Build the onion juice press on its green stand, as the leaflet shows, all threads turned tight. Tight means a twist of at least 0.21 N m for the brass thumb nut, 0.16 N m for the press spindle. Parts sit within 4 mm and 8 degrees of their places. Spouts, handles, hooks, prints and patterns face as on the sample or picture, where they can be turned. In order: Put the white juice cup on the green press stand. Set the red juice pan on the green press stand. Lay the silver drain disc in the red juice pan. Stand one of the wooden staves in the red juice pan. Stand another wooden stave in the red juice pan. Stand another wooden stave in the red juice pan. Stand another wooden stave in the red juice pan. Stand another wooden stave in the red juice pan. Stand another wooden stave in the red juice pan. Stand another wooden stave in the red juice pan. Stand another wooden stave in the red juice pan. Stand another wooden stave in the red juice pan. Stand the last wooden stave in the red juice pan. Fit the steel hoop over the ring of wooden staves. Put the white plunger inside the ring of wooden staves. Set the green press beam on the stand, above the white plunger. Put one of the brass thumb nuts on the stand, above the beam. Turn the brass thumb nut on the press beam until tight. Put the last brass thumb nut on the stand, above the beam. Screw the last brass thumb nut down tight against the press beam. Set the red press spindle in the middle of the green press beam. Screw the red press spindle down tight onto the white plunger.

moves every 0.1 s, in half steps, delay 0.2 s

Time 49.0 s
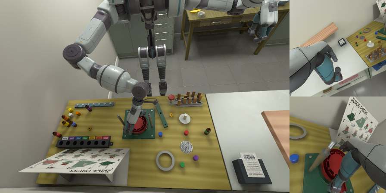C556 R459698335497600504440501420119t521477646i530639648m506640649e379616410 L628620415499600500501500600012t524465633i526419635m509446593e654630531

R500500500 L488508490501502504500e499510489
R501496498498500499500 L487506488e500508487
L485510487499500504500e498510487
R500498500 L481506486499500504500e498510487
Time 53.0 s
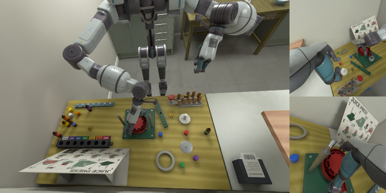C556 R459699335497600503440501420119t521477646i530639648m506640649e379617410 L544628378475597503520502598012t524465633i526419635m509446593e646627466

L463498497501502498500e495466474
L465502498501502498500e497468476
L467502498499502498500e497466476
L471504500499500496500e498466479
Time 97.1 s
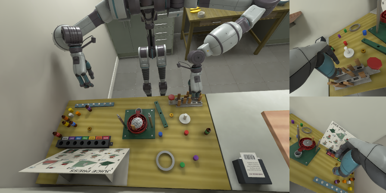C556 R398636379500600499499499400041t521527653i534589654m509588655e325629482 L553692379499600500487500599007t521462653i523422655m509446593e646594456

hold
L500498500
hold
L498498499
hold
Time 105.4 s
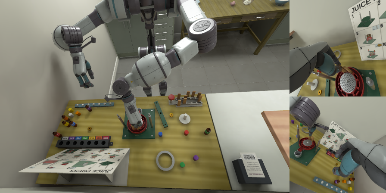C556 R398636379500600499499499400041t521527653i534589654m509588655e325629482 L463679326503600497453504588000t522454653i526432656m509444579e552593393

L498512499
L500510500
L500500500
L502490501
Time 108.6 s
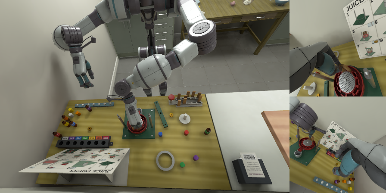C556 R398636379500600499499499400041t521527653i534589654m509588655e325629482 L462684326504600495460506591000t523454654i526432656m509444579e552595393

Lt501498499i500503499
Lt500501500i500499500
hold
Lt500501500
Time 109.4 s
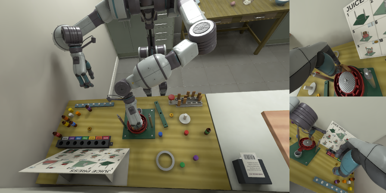C556 R398636379500600499499499400041t521527653i534589654m509588655e325629482 L462684326504600495460506591002t523459654i526428656m509444579e552595393

Lt498501500i498497499m500500507
Lt499498500m500500507
Lm500502505
Li500501500m500501505
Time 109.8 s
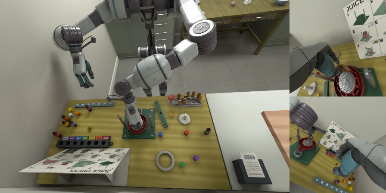C556 R398636379500600499499499400041t521527653i534589654m509588655e325629482 L462684326504600495460506591007t522461654i524423655m509445588e552595393

hold
hold
L500482500t500502500i500498500
L500458500t499505500i499494500
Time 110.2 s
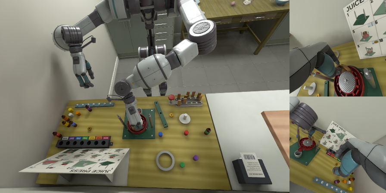C556 R398636379500600499499499400041t521527653i534589654m509588655e325629482 L462684326504600495460506591005t522460653i524424655m509446592e552595393

L500426500t500508500i499492500e508458502
L503408503t500506500e513446504
L518396510500508500500e539438510
L539408522502520501500e573442516
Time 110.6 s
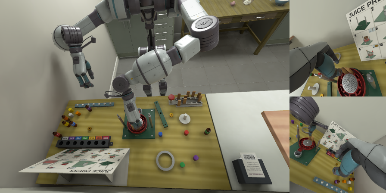C556 R398636379500600499499499400041t521527653i534589654m509588655e325629482 L462669326504600495460507591015t521467653i523417655m509446592e554587394

L571442536502532501500e611458525
L592482547502540501500e639480538
L603510552504544501500e649496547
L603516552504546501500e648504557
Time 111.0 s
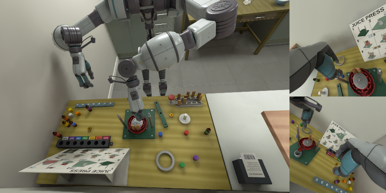C556 R398637379500600499499499400041t521527653i534589654m509588655e325629482 L475657333503600494480506598017t521468653i523416655m509446592e576578399

L603522554502548501500e644510569
L601522554502548501500e637510577
L601522554504546501500e629510585
L603526552504546499500e621512591
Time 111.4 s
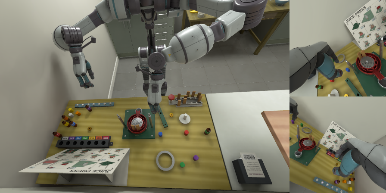C556 R398636379500600499499499400041t521527653i534589654m509588655e325629482 L499661346501600495519505598017t521468653i523416655m509446592e606579413

L603522552502546501500e610510598
L603524552504546501500e601506602
L601524552504548501500e589504600
L599524551504546499500
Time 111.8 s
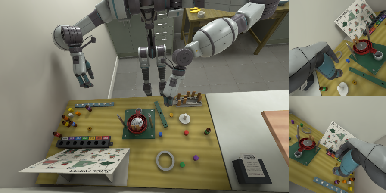C556 R398636379500600499499499400041t521527653i534589654m509588655e325629482 L521665357500600496550504586017t521468653i523416655m509446592e630581433

L596522550504544499500
L592520547502542499500
L589520544502540501500
L587522545504540499500
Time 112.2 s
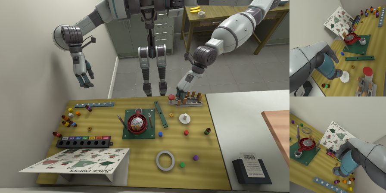C556 R398636379500600499499499400041t521527653i534589654m509588655e325629482 L538669366500600497573502569017t521468653i523416655m509446592e644583453

L592524547504542499500e538538574
L596526548502544499500
L594536547503542497500
L583548542503536497500
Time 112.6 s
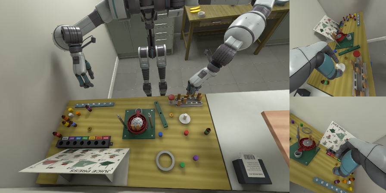C556 R398637379500600499499499400041t521527653i534589654m509588655e325629482 L557674376499600498590502543017t521468653i523416655m509446592e653590469

L564562532504528499500
L538568520504518499500
L520560508502510499500
L508548502
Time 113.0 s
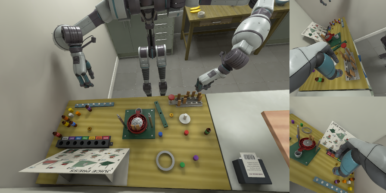C556 R398636379500600499499499400041t521527653i534589654m509588655e325629482 L570685383499600499597501524017t521468653i523416655m509446592e655595475

L504530501
hold
L500502500
hold
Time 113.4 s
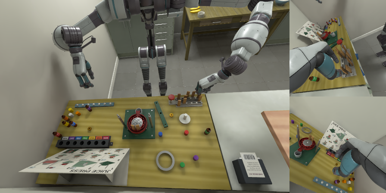C556 R398636379500600499499499400041t521527653i534589654m509588655e325629482 L572692384500600500598500522017t521468653i523416655m509446592e654596474

L500502500
hold
hold
L499500502
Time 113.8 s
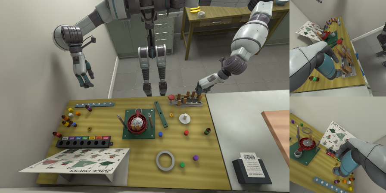C556 R398636379500600499499499400041t521527653i534589654m509588655e325629482 L572692384500600500598500522017t521468653i523416655m509446592e654596474

hold
hold
hold
L501514498e497496491
L501528496501498498500
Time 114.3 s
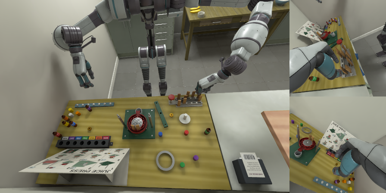C556 R398636379500600499499499400041t521527653i534589654m509588655e325629482 L571692384500600500598500522017t521468653i523416655m509446592e654596474

L500536494
L499538496
L501534498
L502526501
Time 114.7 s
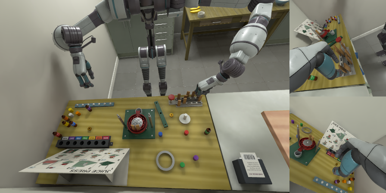C556 R398636379500600499499499400041t521527653i534589654m509588655e325629482 L572700383501600500597499523017t521468653i523416655m509446592e653597471

L500512500
L499504502
hold
Lt500497500i500503500
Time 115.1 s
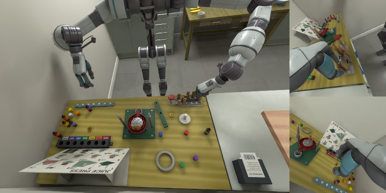C556 R398636379500600499499499400041t521527653i534589654m509588655e325629482 L572702383501600500597500523017t521468653i523416655m509446592e653598470

Lt500493500i501506500
hold
Lt500495500i501506500
Lt500495500i500506500
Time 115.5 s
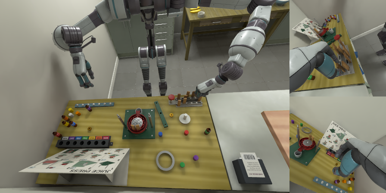C556 R398636379500600499499499400041t521527653i534589654m509588655e325629482 L572702383501600500597499523009t522463653i524421655m509446592e653598470

Lt500499500i500502500
Lt500494498i500506498m500500499
Lt501489496i502511496m500500496
Lt501485495i502514495
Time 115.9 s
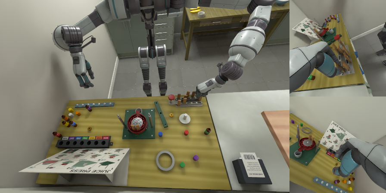C556 R398636379500600499499499400041t521527653i534589654m509588655e325629482 L572702383501600500597499523006t521461654i523423655m509446592e653598470

Lt501486496m500500496
Lm500500496
Lm500500496
Lt502486496m500500496
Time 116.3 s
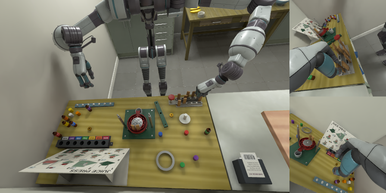C556 R398636379500600499499499400041t521527653i534589654m509588655e325629482 L572702383501600500597499523005t521460653i524424655m509446587e653598470

L500498500
L500490500m500500496
L500480500
L500472500m500499497
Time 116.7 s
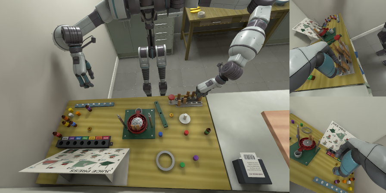C556 R398636379500600499499499400041t521527653i534589654m509588655e325629482 L572701383501600500597499523005t521460653i524424655m509445582e653598470

L500468500
L500460500
L498450499e505484512
L494430498500498500500e506478516
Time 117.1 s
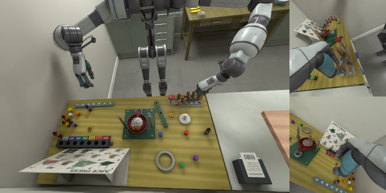C556 R398636379500600499499499400041t521527653i534589654m509588655e325629482 L572695383501600500597499523005t521460653i524424655m509445580e654597473

L482414497502494501500e504478514
L448424493502482501500e499480498
L414448488502470501500e490480472
L393464482500464500500e483478453
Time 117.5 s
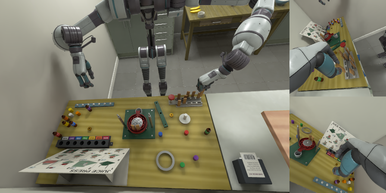C556 R398636379500600499499499400041t521527653i534589654m509588655e325629482 L567679382500600500596500529005t521460653i524424655m509445580e654592475

L387468478498462501500e476474442
L389470481499462502500
L391470481499462502500
L392470478498462501500e459498421
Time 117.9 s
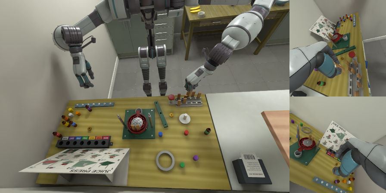C556 R398636379500600499498499400041t521527653i534589654m509588655e325629482 L541671378501600501582499557005t521460653i524424655m509445580e649587462

L392470471498462501500
L394468464498460501500
L396462456498460501500
L397464452500460500500e417484402
